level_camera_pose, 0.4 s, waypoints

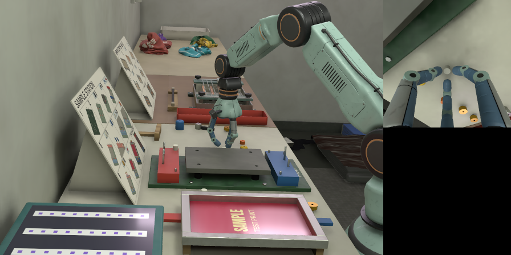R 132 528 1532, 0 100 -1, -47 1 88, 25, tips 0 -20 146, 18 10 147, -17 10 147. Base. Camera 561, 1 30 95, 100 -5 0
R533632633500600499453501588025t500500500i500500500m500500500 B500500500

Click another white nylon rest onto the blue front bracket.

R533636633500600499453501588015t500504500i496498500m504497500
